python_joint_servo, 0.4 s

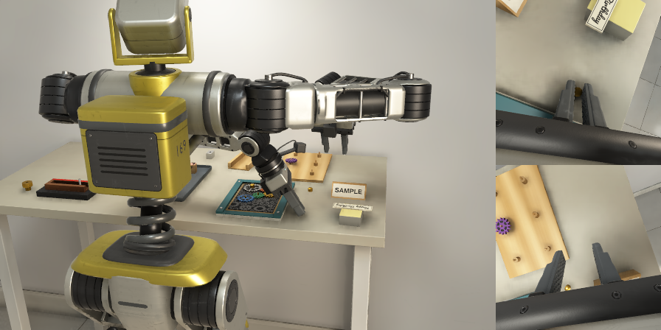R joints 84 63 -90 108 -114 71 55, 503 -304 905, 40 -5 -91, -12 -99 0, 40. L joints 66 -11 -98 91 51 -60 -149, 280 -240 817, 10 -50 -86, -98 -21 0, 12. Torso joints 384. Base. Camera -914 -451 1387, 90 26 -35, 26 -96 -3
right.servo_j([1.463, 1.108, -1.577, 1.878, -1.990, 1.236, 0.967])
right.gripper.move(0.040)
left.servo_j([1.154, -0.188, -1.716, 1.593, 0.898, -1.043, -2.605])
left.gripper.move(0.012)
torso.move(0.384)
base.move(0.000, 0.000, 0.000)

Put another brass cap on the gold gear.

right.servo_j([1.462, 1.108, -1.578, 1.878, -1.990, 1.235, 0.967])
left.servo_j([1.153, -0.186, -1.689, 1.607, 0.901, -1.073, -2.613])
left.gripper.move(0.000)
